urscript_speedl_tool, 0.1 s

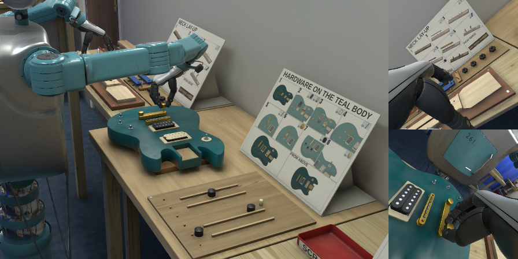R -95 653 1652, -2 100 -1, -98 -2 -17, 9, tips 16 35 124, 24 58 125, 7 59 125. L -365 564 1928, 0 100 0, -85 0 -53, 96, tips 15 12 123, 21 -106 124, 4 -106 125. Base. Camera 1612, 1 41 91, 100 -1 0

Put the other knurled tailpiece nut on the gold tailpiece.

speedl(in_tool([0.001, -0.003, 0.030, 0.00, 0.00, 0.00]), a=5) # right
rq_move(255) # right
set_thumb([0.000, 0.000, 0.000]) # right
set_index([0.000, 0.000, 0.000]) # right
set_middle([0.000, 0.000, 0.000]) # right
speedl(in_tool([0.000, 0.000, 0.000, 0.00, 0.00, 0.00]), a=5) # left
rq_move(0) # left
set_thumb([0.000, 0.000, 0.000]) # left
set_index([0.000, 0.000, 0.000]) # left
set_middle([0.000, 0.000, 0.000]) # left
set_base([0.000, 0.000, 0.00])
